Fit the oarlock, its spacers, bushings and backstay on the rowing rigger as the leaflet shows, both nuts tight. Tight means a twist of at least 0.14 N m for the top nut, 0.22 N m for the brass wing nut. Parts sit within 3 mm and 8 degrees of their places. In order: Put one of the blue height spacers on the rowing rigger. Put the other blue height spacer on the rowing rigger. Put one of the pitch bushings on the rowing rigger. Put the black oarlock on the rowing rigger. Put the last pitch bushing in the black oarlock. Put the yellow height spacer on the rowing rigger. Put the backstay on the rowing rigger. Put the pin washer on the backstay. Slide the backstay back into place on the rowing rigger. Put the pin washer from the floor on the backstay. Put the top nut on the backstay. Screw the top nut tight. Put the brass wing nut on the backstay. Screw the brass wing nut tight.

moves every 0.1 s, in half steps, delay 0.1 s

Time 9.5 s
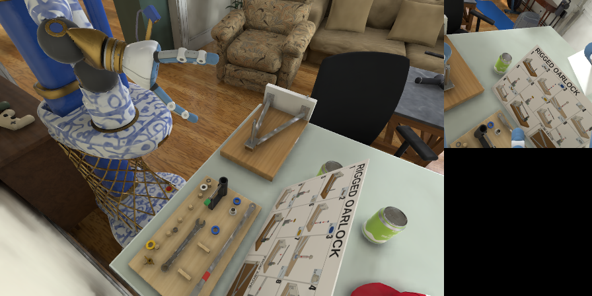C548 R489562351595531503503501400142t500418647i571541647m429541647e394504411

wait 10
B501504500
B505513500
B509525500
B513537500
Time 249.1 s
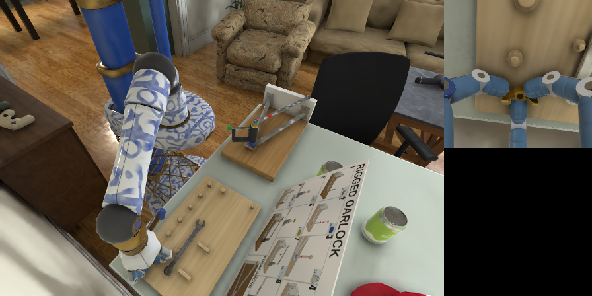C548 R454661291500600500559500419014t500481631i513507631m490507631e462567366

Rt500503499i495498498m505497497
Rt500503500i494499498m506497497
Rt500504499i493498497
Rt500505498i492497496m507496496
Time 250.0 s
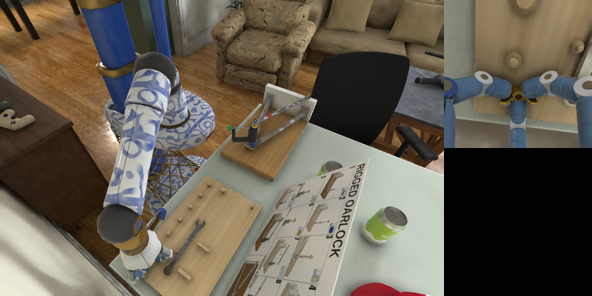C548 R454661291500600500559500419012t500484631i512505631m490506631e462567366

R506440507490498500500t500503498m508496494
R517418519481494498500t500501499i494500497m507497495
R528410535475492498500
R539414546469492499500
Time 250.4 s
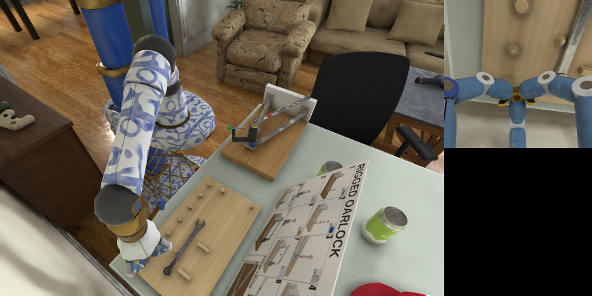C548 R456647294501599489561491422010t500485630i511504631m489505631e463552378

R550424556467492497500m508496495
R554432564466492494500
R557442569466490494500
R562448572467488491500t500502499i493500497m509496494
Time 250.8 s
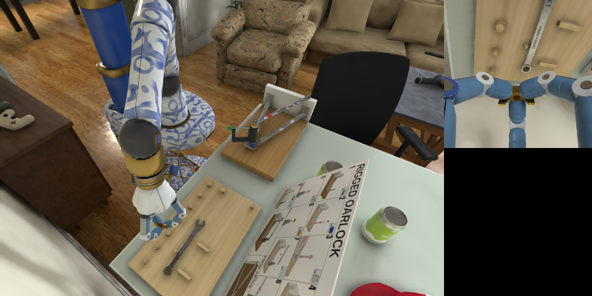C548 R467631306506593463565469431010t500485630i511504631m489505631e461535405

R566454573471488490500
R567460575475488489500
R569464577483486489500
R569466577492486492500
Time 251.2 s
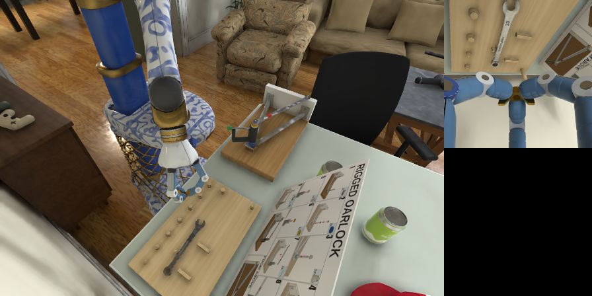C548 R482621322517582445568450447010t500485630i511504631m489505631e451530426

R569470577498484492500
R571474578505484493500i493501496
R571476578506484492500
R573480578506484492500
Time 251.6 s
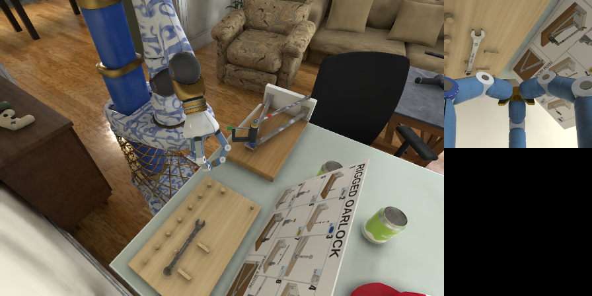C548 R498614339528579446571445456010t500485630i511504631m489505631e443529437

R573482578506482492500m510496493
R573484578508482492500
R573486578509482494500i493501497
R574488580509482494500
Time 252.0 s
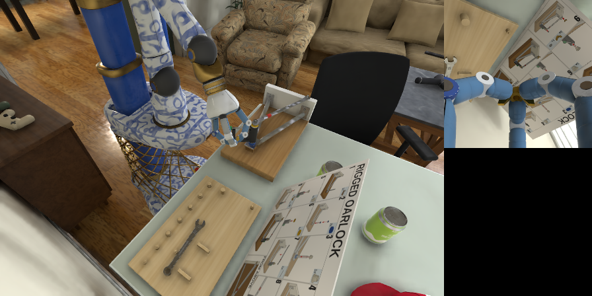C548 R515610357539579453573442462010t500485630i511504630m489506631e439530441

R574490580508482492500
R573492578511482493500
R576494579511482493500
R576498579511482493500
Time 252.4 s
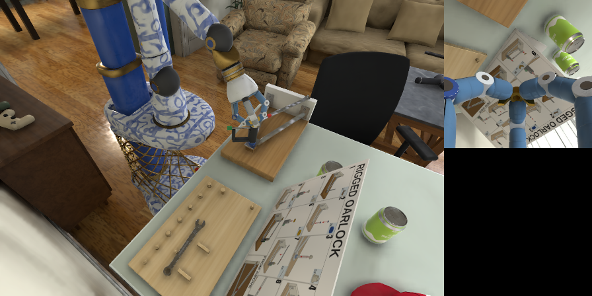C548 R531608375548580463574441469010t500485630i511504630m489506631e440530441

R576498579511482495500
R578500579512482499500
R578502579514484507500
R578504579516484517500t500502500
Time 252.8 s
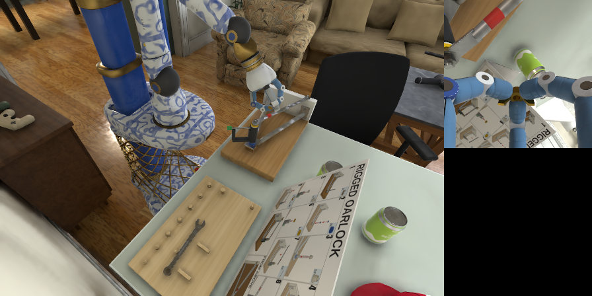C548 R548608392553581476577442474010t500485630i511504630m489506631e447529437

R578506579518486525500t500503499i494498496m508496495
R577510577517486529500
R577512575516488533500
R575514575512490534500i493499496
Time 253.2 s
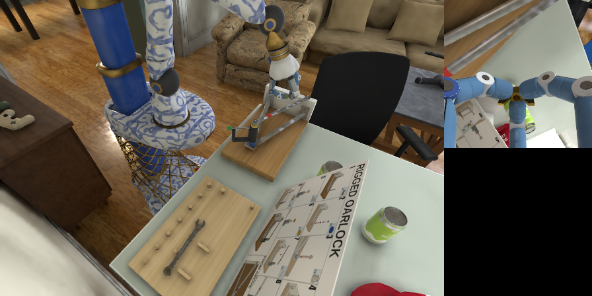C548 R564610410537592491589462477010t500485631i511504630m489506631e468532429

R575518575510490533500
R575524575508490533500
R574534573505490532500
R567540569502492526500i493500496
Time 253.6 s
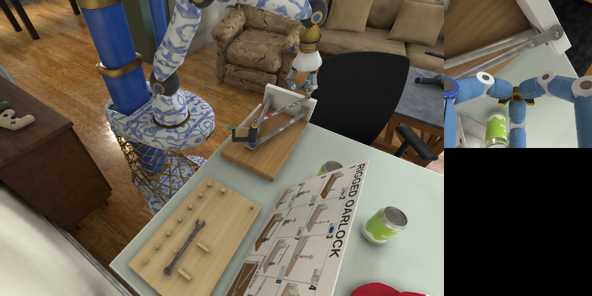C548 R580614427511599499598489482010t500485631i511504630m489506631e496545427

R549542550502496516500
R527540529502498508500
R510522510500500502500
R505506503
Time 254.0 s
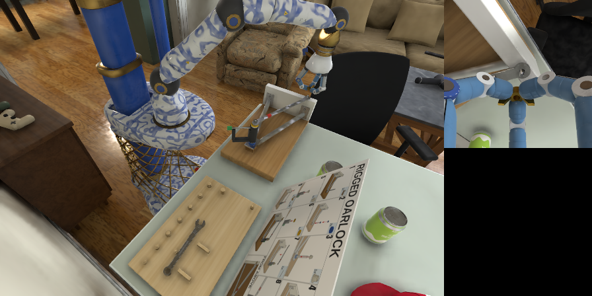C548 R589623437499600500599501485010t500485631i511504630m489506631e509555429

R500500500500500498500
hold
hold
R500512502t500503497i492499495m510495493
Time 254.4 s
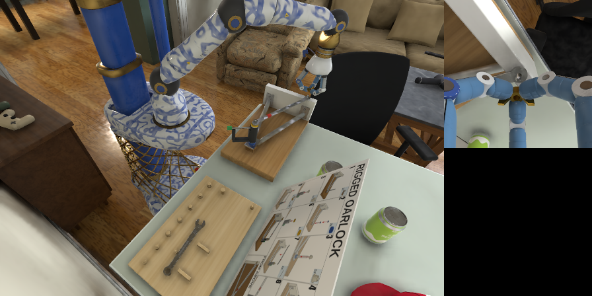C548 R589623437500600500599500484010t500485631i511504630m489506631e509555429

R499524504t500505497i490498494m511494492
R499522504m512494492
R500512502
R500508500
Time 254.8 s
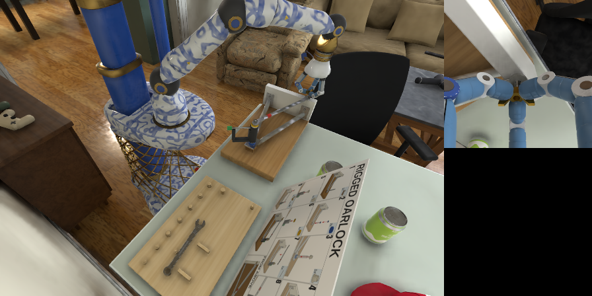C548 R589627438500600500599500484009t500486630i511504630m489505631e509555430

R500508498m512494491
R500506498
R500502500
Rt500504498
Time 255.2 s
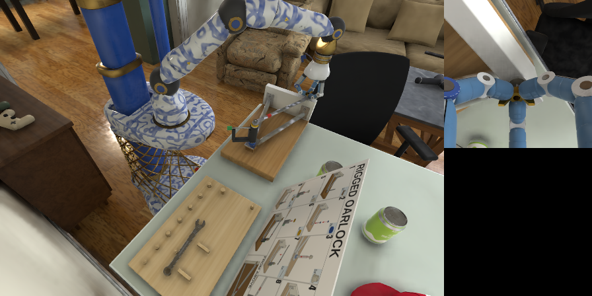C548 R589629437500600500599500484009t500486630i511504630m489505631e509556429

hold
hold
R500502500
R500504500i489499494
R498506500
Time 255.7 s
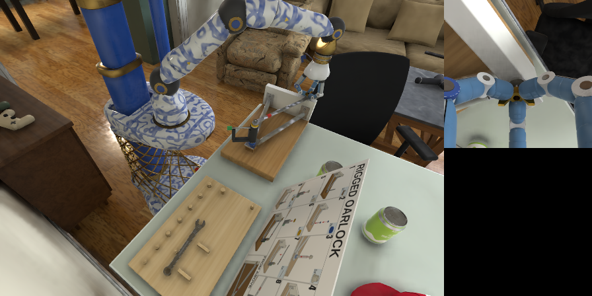C548 R590629437500600500599500484009t500486630i511504630m489505631e510556429

R498506500500506500500
R500502500500540500500
R500500500500578500500m512494491
R500500500500592500500
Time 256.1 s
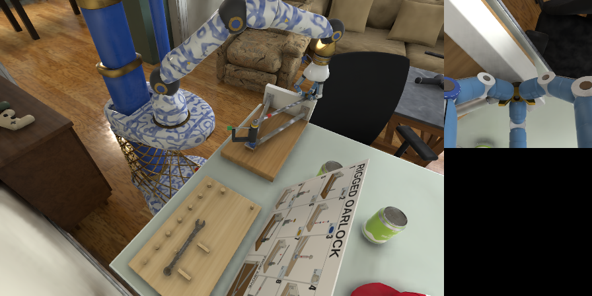C548 R589630437500600500593500464009t500486630i511504630m489506631e510556431

R500500500498594500500
R500500500498596500500t500503498
R498500500500596500500
R498500500500596500500
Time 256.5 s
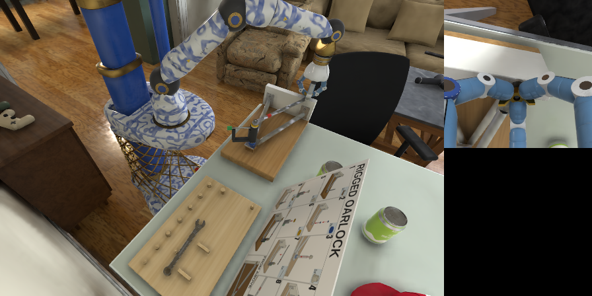C548 R589630437500600500553500415009t500486630i511504630m489506631e510555434

R500500502498594500500
R500500502498594500500i489499493
R500500502500596500500
R500500502500596500500
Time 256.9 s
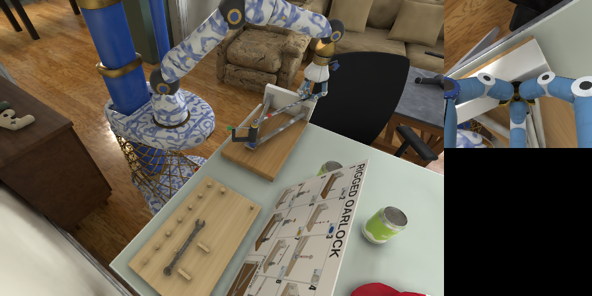C548 R589630437500600500474500404009t500486630i511504630m489506631e509555439

R500500502498596500500t500502499i492498495m509495494
R500500502498598500500t500501499i497500498m503498498
R500500502498594500500t500499500i500501500m499500500
R500500502498560500500t500498500i500501500m499500500
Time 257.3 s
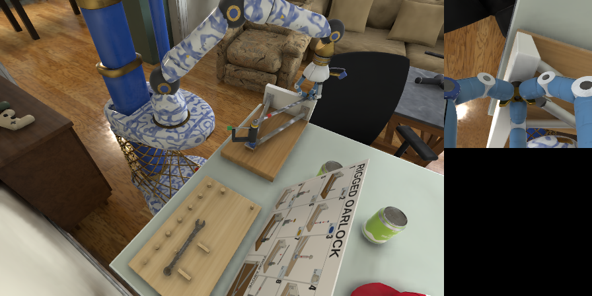C548 R589630437500600500420500439009t500486630i511504630m489507631e509556442

R500500500500520500500t500497500i501501500m499501500
R500500500t500497500i501502500m498501500
Rt500494501i505505500m494503500
Rt500489502i511510501m487507500
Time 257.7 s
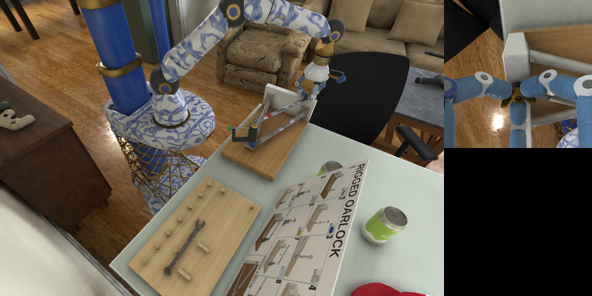C548 R589630437500600500407500463014t500484630i514504631m487508632e509556443

Ri513512501m490506500
Ri512511502m493504501
Ri504504501
R500500500t500499501i499499501
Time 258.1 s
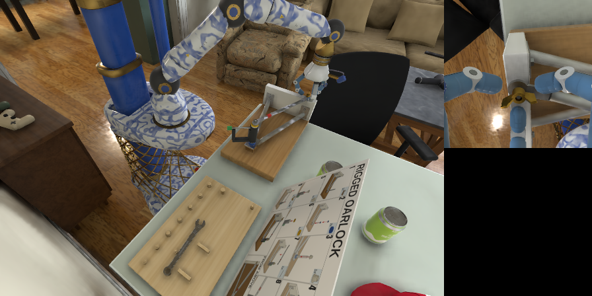C548 R589630437500600500407500462041t500473632i526516632m477514632e509556443

hold
hold
hold
hold
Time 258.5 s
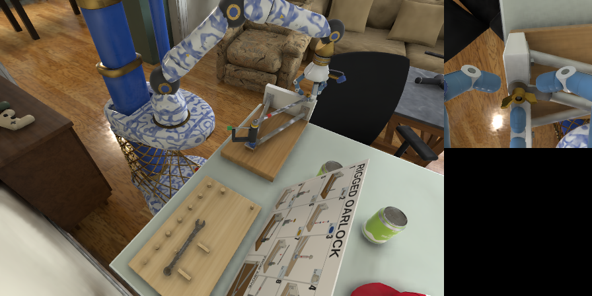C548 R589630437500600500407500462039t500472633i524514633m476514633e509556443

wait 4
R498496500
R496494501500494500500
R498494500500456500500
R500498500500418500500
R500500498500402500500
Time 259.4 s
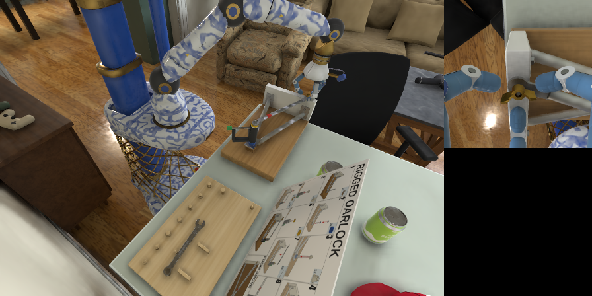C548 R589629438500600500414500449039t500472633i524514633m476514633e509555442

R498500500502400500500
R500500500502400500500
R500498500502398500500
R500498500502398500500e500500475
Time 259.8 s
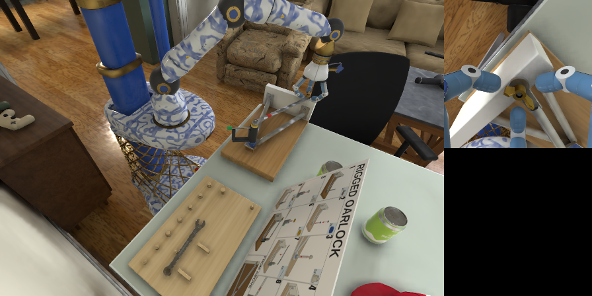C548 R589630438500600500472500404039t500472633i524514633m476514633e509555439

R500498498500400500500
R500500498500400500500
R500500502502400500500
R500500500502398500500
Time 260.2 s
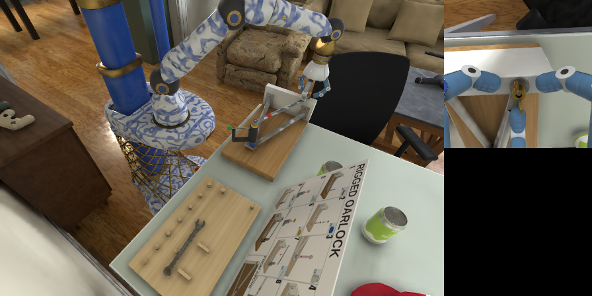C548 R589629438500600499556500417039t500472633i524514633m476514633e509555433

R500500500502398500500
R500500500502400500500
R500498500500400500500
R500498500500400500500
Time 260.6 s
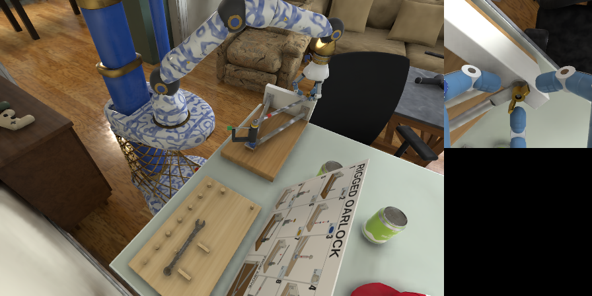C548 R589630438500600500596500472039t500472633i524514633m476514633e509555430

R500500500502400500500
R500500498502400500500
R498500500500398500500
R498500500500398500500
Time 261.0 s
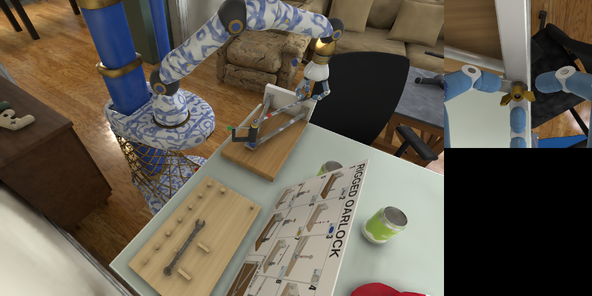C548 R589629437500600500583500555039t500472633i524514633m476514633e509556425

R500500500502400500500
R500498500502400500500
R500500500500398500500
R500500500500398500500
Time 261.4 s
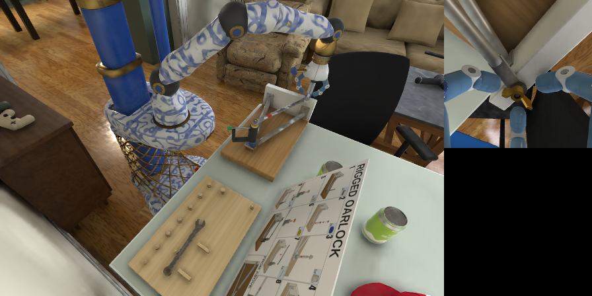C548 R589629438500600500530500595039t500472633i524514633m476514633e510557422

R500498500502400500500
R500498500502400500500e505512476
R500500500502400498500t500503500i497498500m502499500
R500500500502400498500t500509500i493496500m507496500
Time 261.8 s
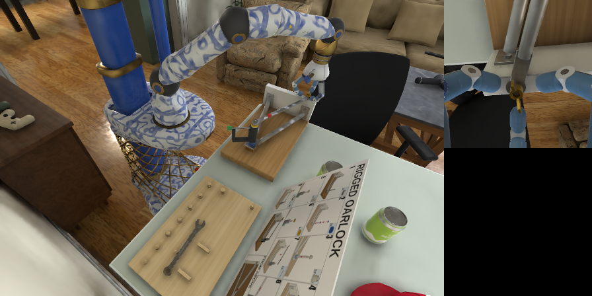C548 R589629438500600500446500584039t500472633i524514633m476514633e511560417

R500500500500406500500t500512500i489494500m510494500
R500500500500442500500t500511500i489494500m510494500
R500500500500480500500t500509500i491494500m509495500
Rt500501500i495497500m505497500
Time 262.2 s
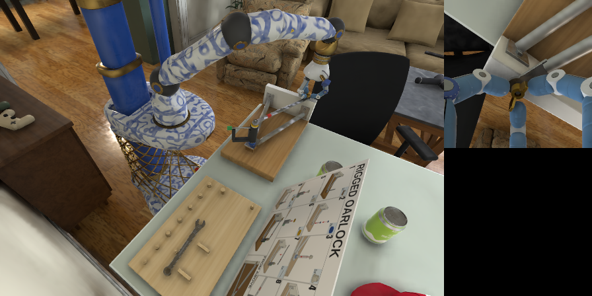C548 R589629438500600500410500543016t500485633i514508633m486508633e512561415

R500500500t500497499i499499499m501499499
Rt500499497i497498496m502498497
R500500500500530500500t500502497i494496495m505497496
R500500500500572500500t500504498i494496495m505497496
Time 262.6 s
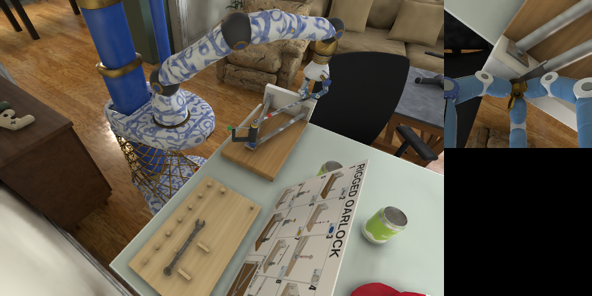C548 R589630438500600500411500546013t500484632i511507632m488507632e511561415

R500498500500598500500t500503498i494496496m505496496
R502498500498604500500
R502498500498606500500t500504499i494497497m505494497
R500498498500606500500t500504499
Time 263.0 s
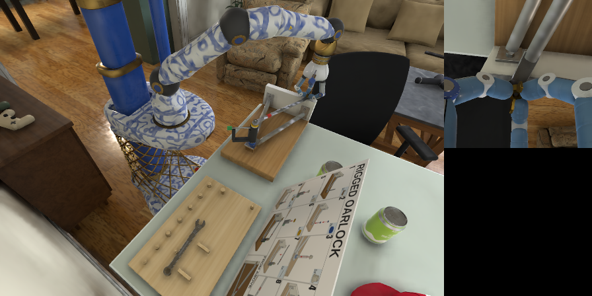C548 R589630438500600500464500593009t500485631i510505631m491508631e510558419

R500498498500606500500
R500500498498606502500t500504498
R500500498498606502500m505494496
R500500498500606500500
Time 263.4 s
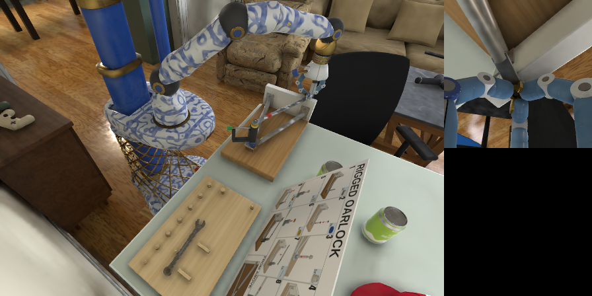C548 R589629438500600500533500594008t500486631i509505632m491508632e510557423

R498500498500606500500
R498500498498606500500e499496513
R498500498498606500500
R496500499500606500500i494497496m504493496
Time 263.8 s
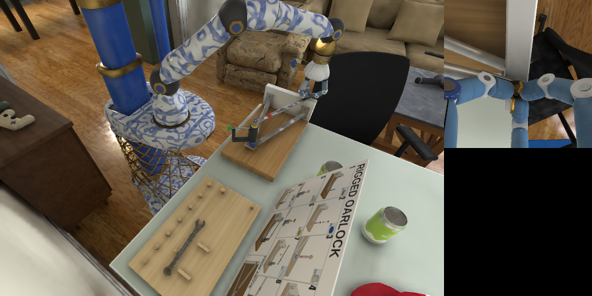C548 R589629438500600500595500531008t500486631i509506632m491508632e510556427

R496500499500606500500
R496500499500606502500m504492496
R496500501500606502500
R496500501498606500500
